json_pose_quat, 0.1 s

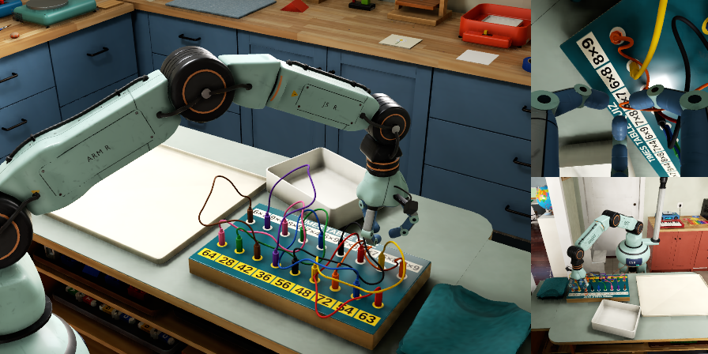R 521 -392 890, 3 -4 -100, -50 86 -5, 25, tips 0 -21 132, 18 10 132, -18 11 133. Base. Camera -535 -870 1669, 71 50 -49, 57 -82 -2
{"arm": {"position": [0.521, -0.392, 0.890], "rotation": [0.010, -0.261, 0.965, -0.021], "gripper": 0.025, "thumb": [0.000, -0.021, 0.132], "index": [0.018, 0.010, 0.132], "middle": [-0.018, 0.011, 0.133]}, "base": [0.000, 0.000, 0.000]}

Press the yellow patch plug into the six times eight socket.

{"arm": {"position": [0.508, -0.395, 0.882], "rotation": [0.003, -0.261, 0.965, -0.007]}}
